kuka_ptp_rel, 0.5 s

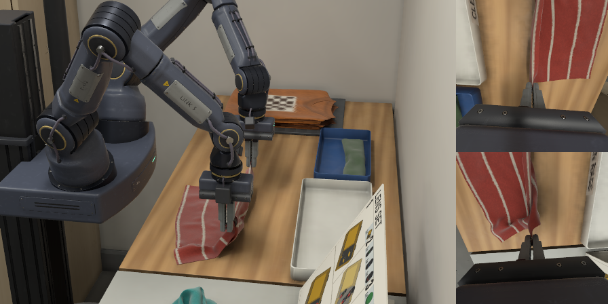R joints 16 32 9 107 -37 45 -71, 439 -273 85, -1 0 -100, 100 1 -1, 4. L joints -6 46 20 102 -44 51 -36, 443 61 86, -1 0 -100, -100 0 1, 2. Torso joints 530. Base. Camera 703 -1640 893, -17 90 -41, 98 18 -1

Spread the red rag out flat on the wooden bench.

R: PTP_REL {A1 -0.23, A2 13.94, A3 -1.02, A4 -14.51, A5 -1.07, A6 0.16, A7 -1.19}
R: GRIP(0.3)
L: PTP_REL {A1 1.85, A2 12.21, A3 -2.26, A4 -14.80, A5 -1.49, A6 0.36, A7 -6.05}
L: GRIP(0.3)
